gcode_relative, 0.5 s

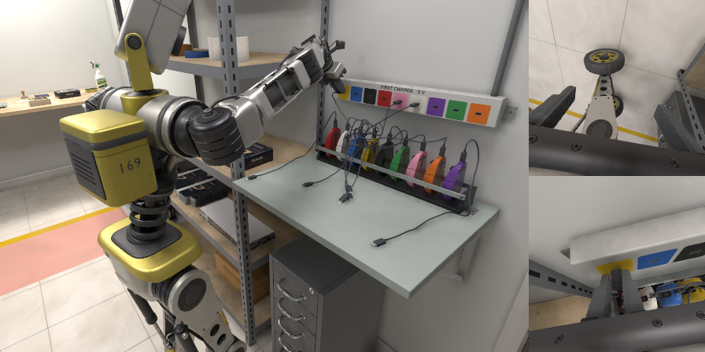R 728 -122 1193, 68 -15 -72, -21 -98 1, 15. L 144 336 523, -23 -31 -92, 96 -24 -15, 110. Base. Camera -333 -665 1408, 68 59 -43, 64 -77 -3

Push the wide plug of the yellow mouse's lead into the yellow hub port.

T1 G91 G1 X2.6 Y-0.5 Z0.1 A-0.1 B-0.7 C0.0 S0.2
